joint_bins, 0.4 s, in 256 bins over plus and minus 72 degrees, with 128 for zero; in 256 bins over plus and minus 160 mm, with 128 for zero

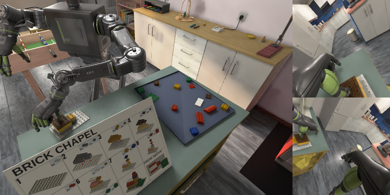R joints 109 47 -87 137 -106 92 -91, 377 -131 227, 0 0 -100, 100 0 0, 96, tips 15 -12 123, 21 106 124, 4 106 125, -13 107 122, -28 104 102. L joints 81 42 -93 105 45 -49 53, 548 88 76, 16 -8 -98, -88 44 -18, 48, tips 13 -4 124, 15 -91 125, 7 -43 74, -10 -40 66, -21 -39 60. Torso joints 420. Base. Camera 859 588 626, -71 -16 -69, -22 98 1

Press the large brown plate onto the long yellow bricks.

128 128 128 129 128 128 129 255 128 128 128 128 128 128 128 128 128 128 128 128 128 128 128 132 129 130 132 134 124 126 129 129 128 128 128 128 128 128 128 128 128 128 128 128 128 128 128 128 128 128
